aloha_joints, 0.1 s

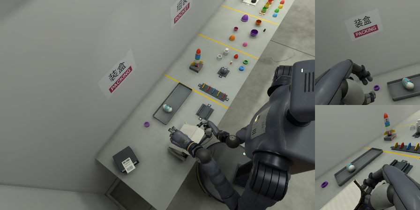R joints -19 5 -54 106 -76 -74 151, 357 -20 889, 78 32 -53, 37 -93 0, 5, tips 17 35 124, 24 56 126, 6 54 125, -10 41 62, -22 40 56. L joints -10 19 -21 131 0 -44 36, 462 87 1007, 46 -40 -79, -86 1 -50, 23, tips 15 -28 124, 24 -66 125, 6 -65 125, -10 -40 66, -22 -39 59. Torso joints 812. Camera 328 412 2030, 26 -38 -89, -90 -42 -9
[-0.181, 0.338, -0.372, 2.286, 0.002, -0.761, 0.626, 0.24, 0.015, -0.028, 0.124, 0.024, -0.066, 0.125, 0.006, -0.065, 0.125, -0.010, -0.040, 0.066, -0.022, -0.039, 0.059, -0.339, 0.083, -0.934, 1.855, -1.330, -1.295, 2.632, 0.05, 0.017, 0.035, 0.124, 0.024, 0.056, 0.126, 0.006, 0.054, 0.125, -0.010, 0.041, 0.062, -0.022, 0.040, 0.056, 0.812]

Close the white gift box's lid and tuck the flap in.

[-0.366, 0.364, -0.325, 2.386, -0.050, -0.692, 0.640, 0.24, 0.015, -0.028, 0.124, 0.024, -0.066, 0.126, 0.006, -0.065, 0.125, -0.010, -0.040, 0.066, -0.021, -0.039, 0.059, -0.339, 0.084, -0.934, 1.855, -1.328, -1.294, 2.632, 0.00, 0.017, 0.038, 0.123, 0.024, 0.052, 0.125, 0.006, 0.054, 0.125, -0.010, 0.041, 0.062, -0.021, 0.040, 0.056, 0.812]
